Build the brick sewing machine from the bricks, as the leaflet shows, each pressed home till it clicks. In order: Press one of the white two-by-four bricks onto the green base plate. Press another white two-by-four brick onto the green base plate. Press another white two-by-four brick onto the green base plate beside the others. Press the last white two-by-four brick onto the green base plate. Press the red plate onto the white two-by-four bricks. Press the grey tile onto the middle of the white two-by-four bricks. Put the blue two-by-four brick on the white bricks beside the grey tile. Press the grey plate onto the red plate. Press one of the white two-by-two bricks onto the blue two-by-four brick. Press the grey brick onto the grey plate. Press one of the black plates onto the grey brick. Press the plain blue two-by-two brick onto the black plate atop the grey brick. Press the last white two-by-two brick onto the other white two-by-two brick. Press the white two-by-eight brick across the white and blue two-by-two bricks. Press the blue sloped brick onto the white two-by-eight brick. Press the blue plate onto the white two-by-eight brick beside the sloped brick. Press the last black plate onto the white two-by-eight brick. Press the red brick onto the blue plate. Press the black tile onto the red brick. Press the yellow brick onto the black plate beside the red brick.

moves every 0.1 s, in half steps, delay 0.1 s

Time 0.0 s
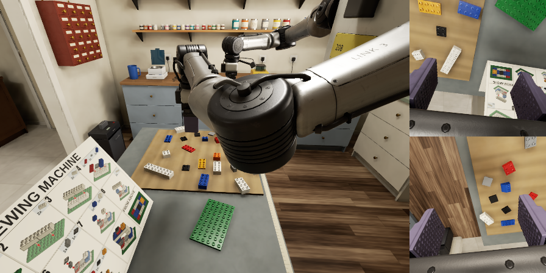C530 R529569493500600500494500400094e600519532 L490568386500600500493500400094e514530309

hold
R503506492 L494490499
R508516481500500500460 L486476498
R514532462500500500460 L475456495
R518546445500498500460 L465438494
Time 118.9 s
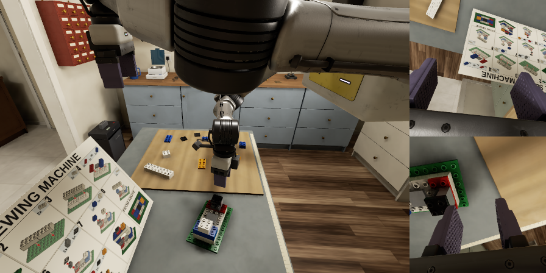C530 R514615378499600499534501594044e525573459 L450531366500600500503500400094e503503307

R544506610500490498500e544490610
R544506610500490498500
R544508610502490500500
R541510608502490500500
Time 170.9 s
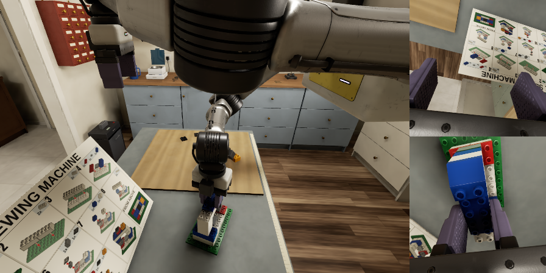C530 R503611349500600500592500462031e518566430 L450531366500600500503500400094e503503307

R500514500
R500520500
R500522500
R500520500
hold
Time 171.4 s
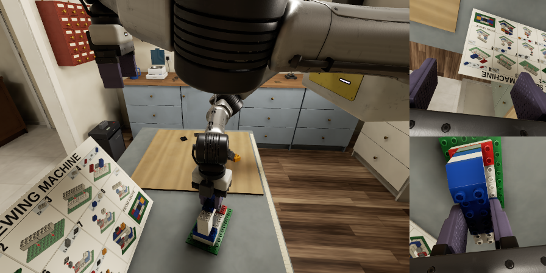C530 R503612349500600500592500462031e518567429 L450531366500600500503500400094e503503307

hold
R500510500
R500502500500502500510
R500500500500502500509
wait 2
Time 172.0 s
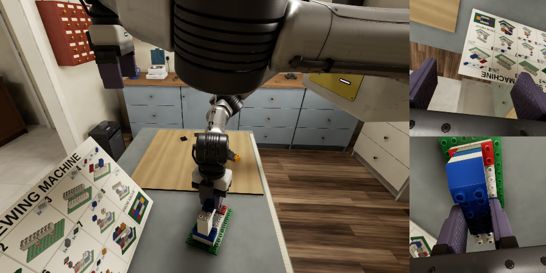C530 R503612349500600500592500461031e518567429 L450531366500600500503500400094e503503307

hold
hold
hold
hold
R500484500
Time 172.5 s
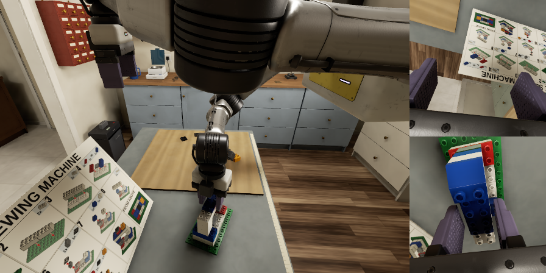C530 R503612349500600500592500461040e518567429 L450531366500600500503500400094e503503307

R498466504500500500504
R494450521
R487446542500504500500
R479458573500510500500
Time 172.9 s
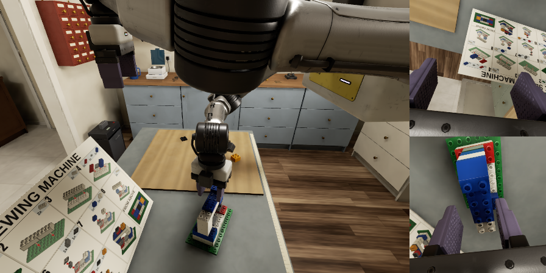C530 R502604352500600500592500461044e517565431 L450531366500600500503500400094e503503307

R474476598500514500500e491490590
R471492610502518500500
R471500610502520500500
R473508608500520500500
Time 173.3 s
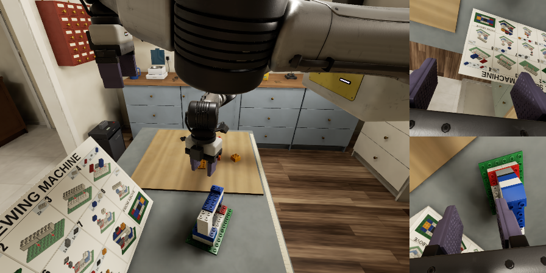C530 R497600369500600500588500452044e515563449 L450531366500600500503500400094e503503307

R473512610500520500500
R471516610500520498500
R471518608500520500500
R471520608500520500500
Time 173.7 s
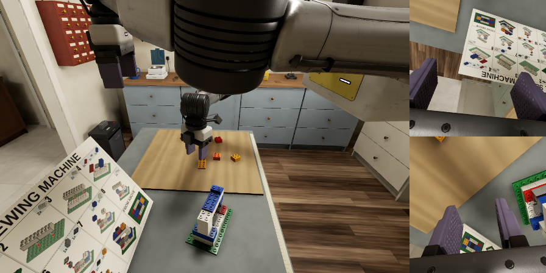C530 R490602395500600500579500438044e519563469 L450531366500600500503500400094e503503307

R471522608500520500500
R471522608502520500500
R471524606502520500500
R473526606500520500500
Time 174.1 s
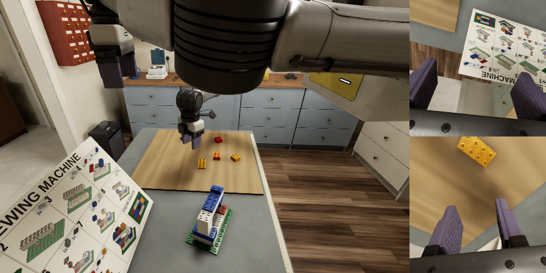C530 R484607418500600500569500427044e527561486 L450531366500600500503500400094e503503307

R473526608500520500500e533480558
R473528608500520500500
R471528606500520500500
R472530604500520500500
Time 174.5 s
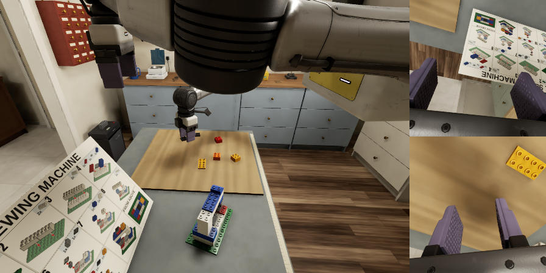C530 R478612441500600500557500418044e534557498 L450531366500600500503500400094e503502307

R472532604500520500500
R474534602500518502500
R475534596500516502500
R478532581500510500500
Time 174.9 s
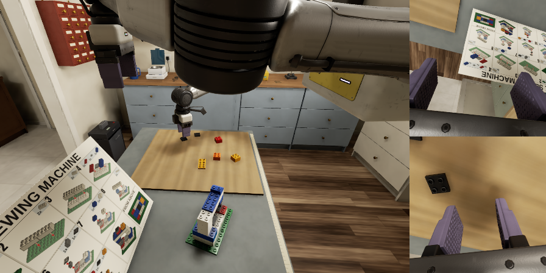C530 R472619463500600500546500411044e539556504 L450531366500600500503500400094e503503307

R482530565500506500500
R487526544
R493520527
R497510510
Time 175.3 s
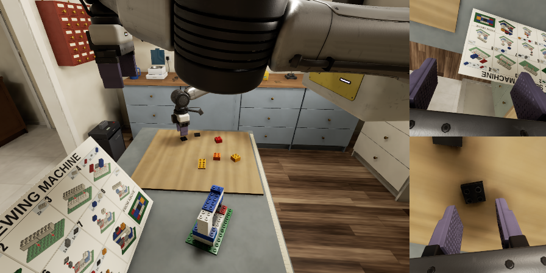C530 R469626475500600499542499409044e541556506 L450531366500600500503500400094e503503307

hold
R500500500
hold
R500502500
R500510500
R500522498
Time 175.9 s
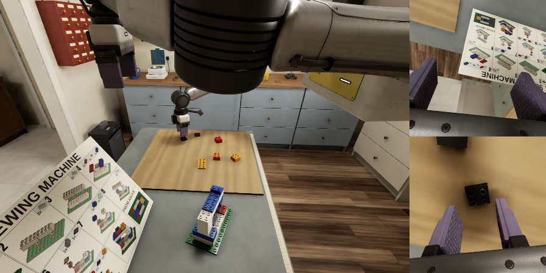C530 R468626476500600500542500409044e541556505 L450531366500600500503500400094e503503307

R500532498
R500538500
R502532500
R502522500
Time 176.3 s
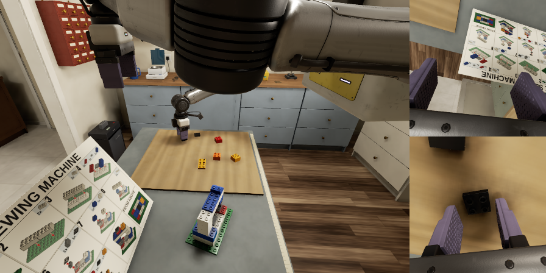C530 R468632476500600500542500409044e540559503 L450531366500600500503500400094e503503307

R500512500
hold
hold
R500498500502500500460
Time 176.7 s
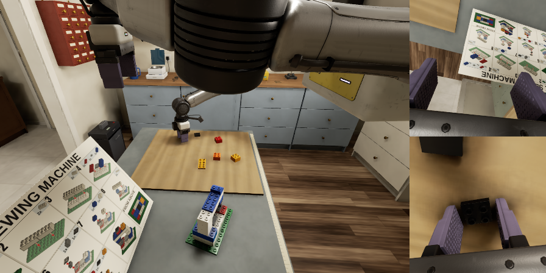C530 R468636476500600500542500409044e540560502 L450531366500600500503500400094e503502307

R500498500502500500460
R500500500500500500460
R500500500500500500461
hold
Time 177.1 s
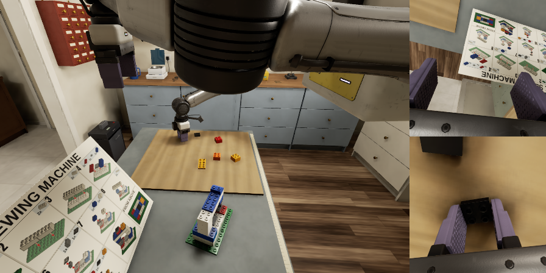C530 R468636476500600500542500409031e540560502 L450531366500600500503500400094e503503307

hold
hold
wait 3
R501490490
R505480475e497490506
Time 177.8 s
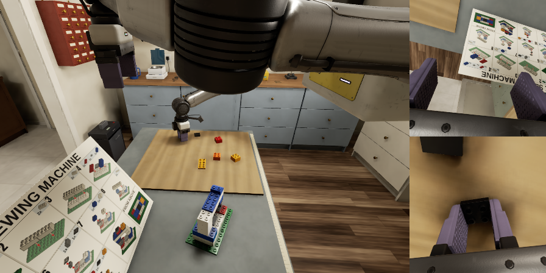C530 R469635476500600500542500409031e540560502 L450531366500600500503500400094e503503307

R509472455500498500500
R512468436500494500500
R518464415500488500500
R520462403500484500500
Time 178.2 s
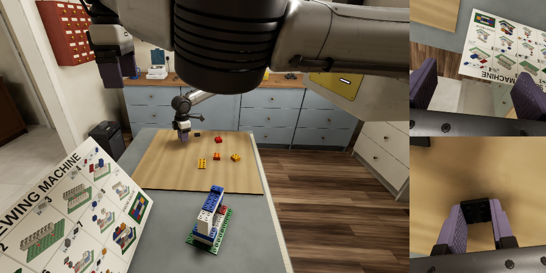C530 R471629465500600501545501410031e539559502 L450531366500600500503500400094e503503307

R520462399498484498500
R520464397498482498500
R520466397500482500500
R522468397500482500500
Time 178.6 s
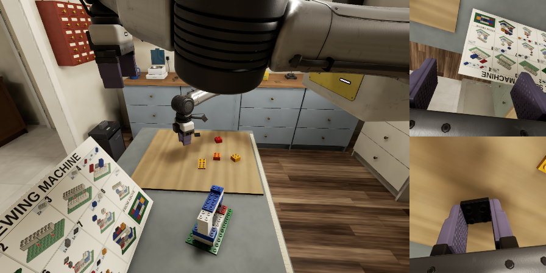C530 R475621443500600500556500417031e536560498 L450531366500600500503500400094e503503307

R522470397500482500500e466506456
R520470397500482500500
R519470395500482498500
R521470395500482498500
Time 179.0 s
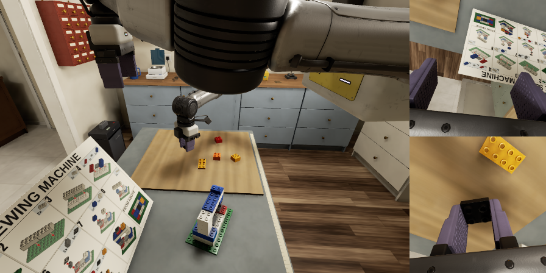C530 R480614422500600500566501425031e529562488 L450531366500600500503500400094e503503307

R521474395500482500500
R520474397500482500500
R521474395498482500500
R521476395498482500500
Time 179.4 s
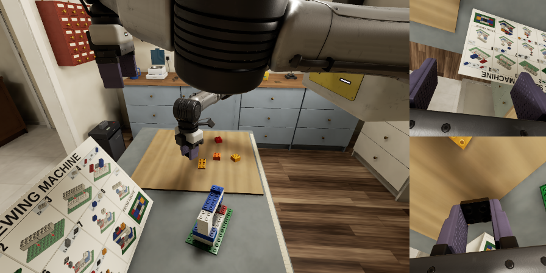C530 R484609399500600500575500434031e522564474 L450531366500600500503500400094e503503307

R521478395500482500500
R521480393500482500500
R521482393500482500500e475490410
R521482395500482500500
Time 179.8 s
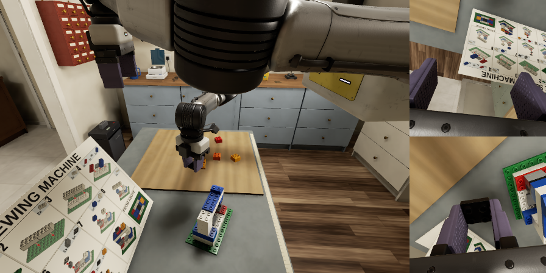C530 R489604377500600500583500445031e517564456 L450531366500600500503500400094e503503307

R521486395500482500500
R523490392498482500500
R523496394498484500500
R520502401500486500500
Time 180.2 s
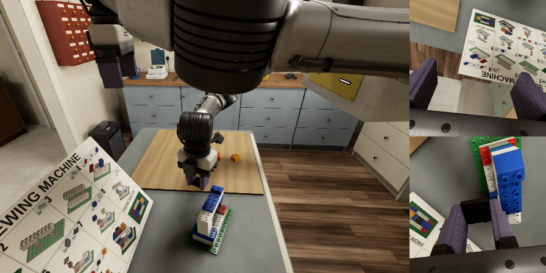C530 R494602354500600500590500456031e514562436 L450531366500600500503500400094e503503307

R516514417500492500500
R512522436
R508528463
R504526481
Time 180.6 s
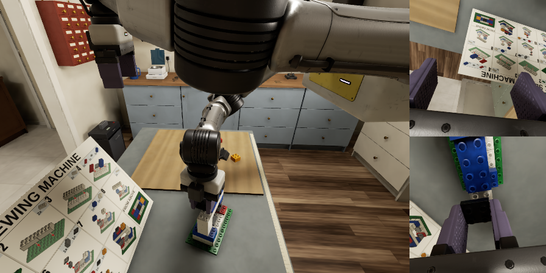C530 R497605338500600500592500461031e516560418 L450531366500600500503500400094e503503307

R502516496
R500506500
R500500500500498500500
R500500500
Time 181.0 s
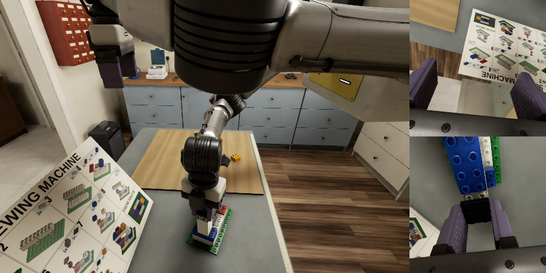C530 R498608336500600500592500461031e518561416 L450531366500600500503500400094e503503307

hold
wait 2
R500512502
R500524504
R500522504
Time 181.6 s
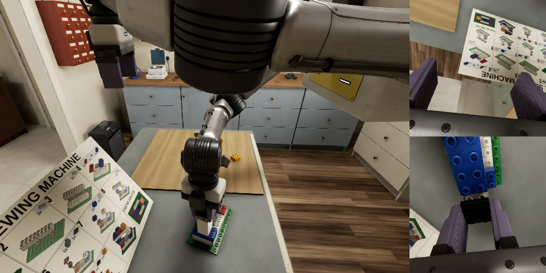C530 R498609337500600500592500462031e518562416 L450531366500600500503500400094e503503307

R500510502
R502504500
hold
R500502500
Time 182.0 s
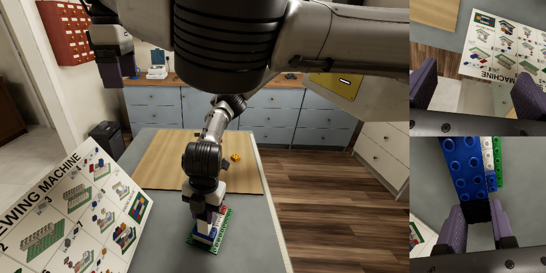C530 R498611337500600500592500462031e519563416 L450531366500600500503500400094e503503307

R496502500
R498502502
R502502502
hold
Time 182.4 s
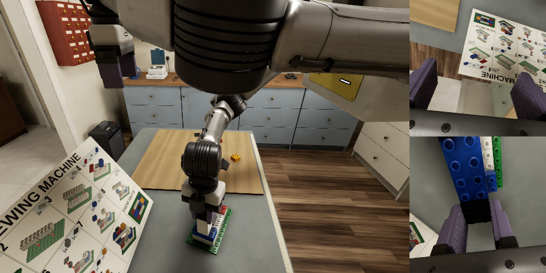C530 R498611337500600500592500462031e519563416 L450531366500600500503500400094e503503307

R502506500
R500510498
R500514498
R500514498
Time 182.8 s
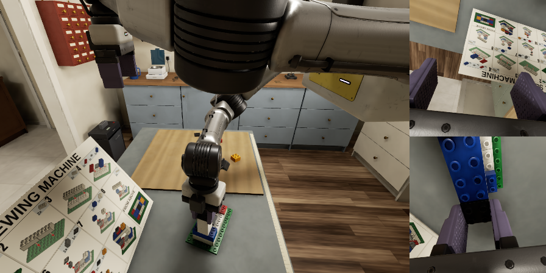C530 R498612337500600500592500462031e519563416 L450531366500600500503500400094e503503307

hold
hold
R500506500
R500502500500500500510
R500500500500500500509
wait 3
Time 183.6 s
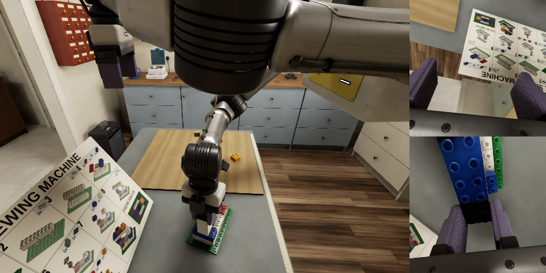C530 R498612337500600500592500462036e519563416 L450531366500600500503500400094e503503307

hold
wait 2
R500484500
R501468506500500500504
R504456530500498500500
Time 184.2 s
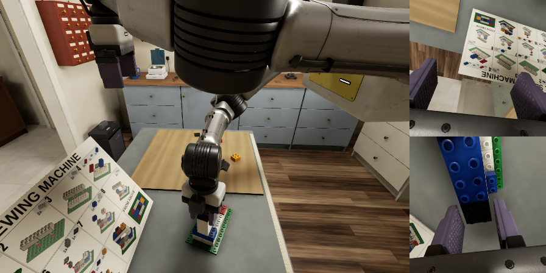C530 R498612337500600500592500462040e519563416 L450531366500600500503500400094e503503307

R507458560500496500500e478494565
R511468587500490500500
R513482605500484500500
R516496613500482500500
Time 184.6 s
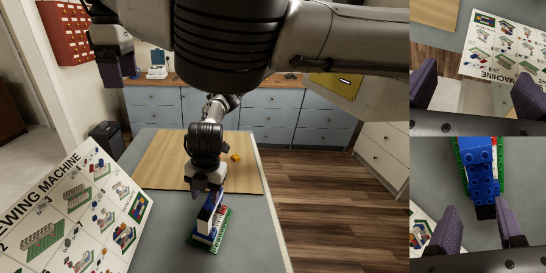C530 R499603348500600500594500465044e515562428 L450531366500600500503500400094e503503307

R518504615502482500500
R518508615502480498500
R516512615500480498500
R516514615500480498500
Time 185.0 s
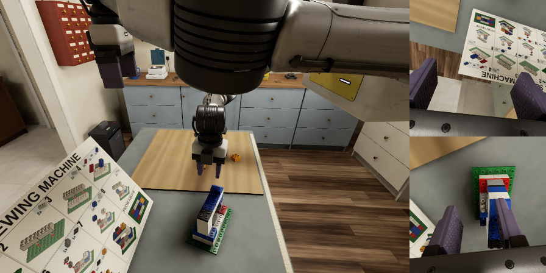C530 R502602372500600500598500478044e515563452 L450531366500600500503500400094e503503307

R516516613502482500500
R516518611502482500500
R516520611500480500500
R516520613500480498500e543472606
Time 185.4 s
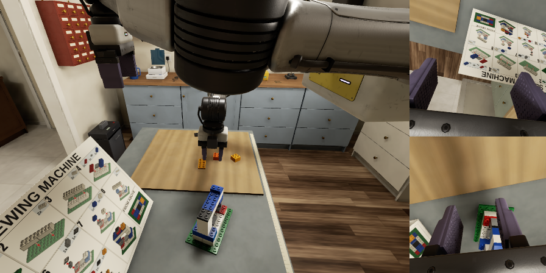C530 R505605396500600500600500492044e521561476 L450531366500600500503500400094e503503307

R516522613502482498500e546466599
R516524611502482500500
R515524609500482500500
R516526611500480500500
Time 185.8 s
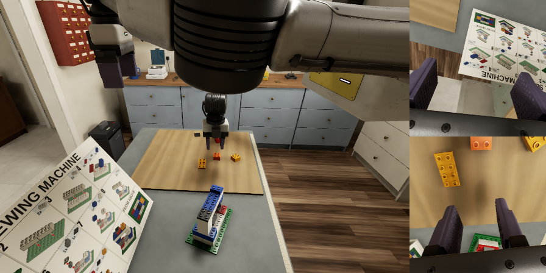C530 R508610419500600500600500506044e531555497 L450531366500600500503500400094e503502307

R516526611500480500500
R515528609500482500500
R515530607500482500500
R513532605500484500500
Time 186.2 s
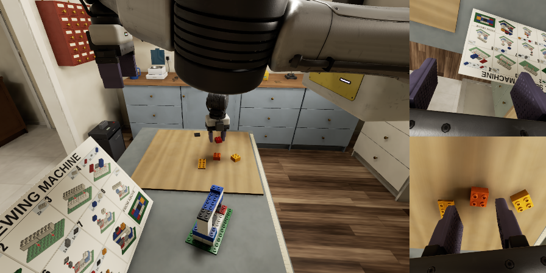C530 R512616443500600500598500520044e545547514 L450531366500600500503500400094e503503307

R514532601500486500500
R513530587500490500500
R510528569
R506524546
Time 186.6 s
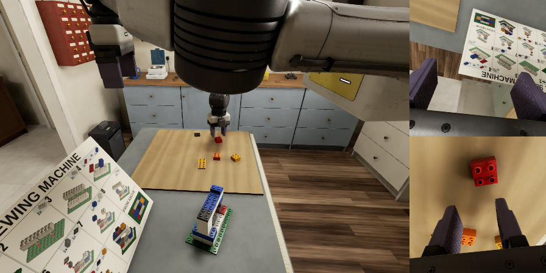C530 R514622464500600500595500530044e557540524 L450531366500600500503500400094e503503307

R503520528
R501512512
hold
hold
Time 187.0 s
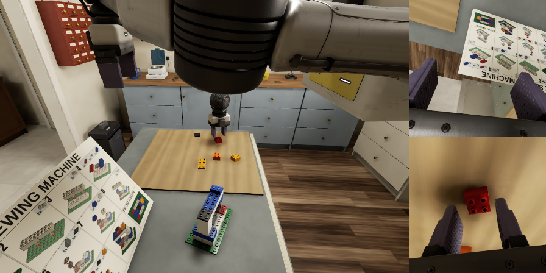C530 R515626471500600499595500531044e560538525 L450531366500600500503500400094e503503307

hold
R500508500
R500518498
R500528498
R500530498500502500500
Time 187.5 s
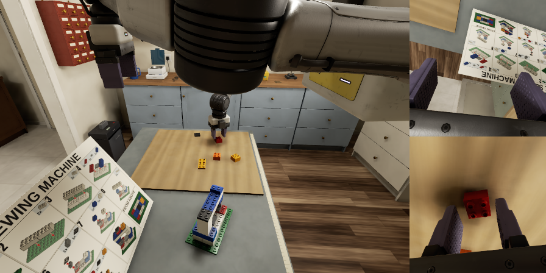C530 R515628471500600500595500530044e560539525 L450531366500600500503500400094e503503307

R500526500
R502520500
hold
hold
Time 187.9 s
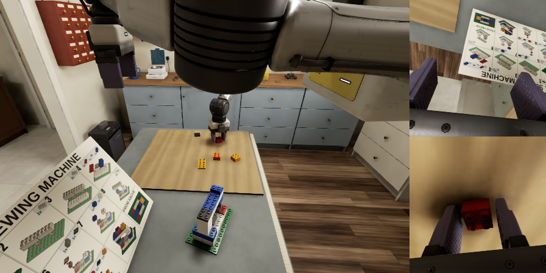C530 R515634471500600500596500530044e559542523 L450531366500600500503500400094e503503307

hold
R498500500500500500460
R498500500500500500460
R500500500500500500460
R500500500500500500461
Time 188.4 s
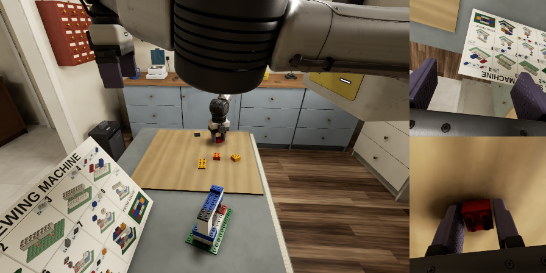C530 R515634471500600500596500530034e559543523 L450531366500600500503500400094e503503307

hold
R500500500
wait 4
R499490488
R497478474
R494468450500504500500e477502491
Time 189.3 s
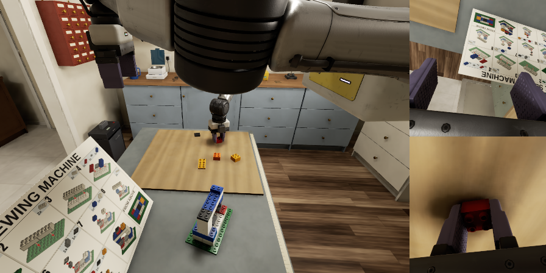C530 R515633470500600500596500530030e558543523 L450531366500600500503500400094e503503307

R492462431500510500500
R489460411500514500500
R490460399500518500500
R489460393500520500500
